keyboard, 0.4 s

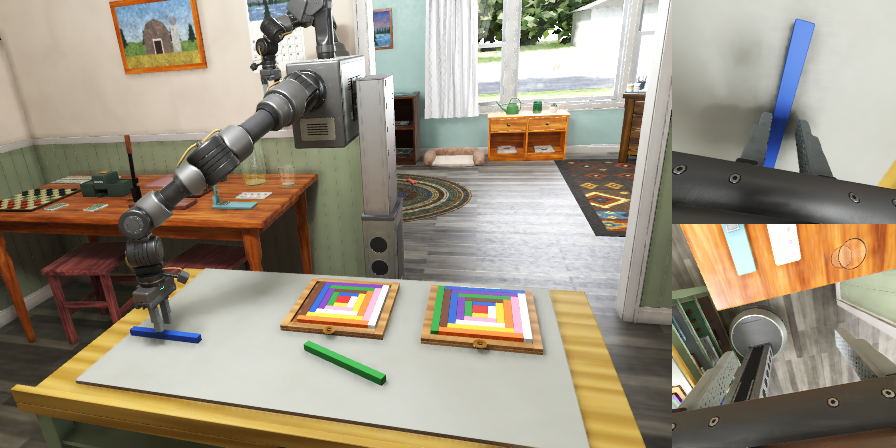R -291 193 2145, 0 100 0, 27 0 96, 110. L -512 651 1090, 1 100 0, -28 0 -96, 28. Base. Camera 711, -3 35 94, 100 8 0

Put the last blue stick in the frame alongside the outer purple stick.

L> a1 f1 w3
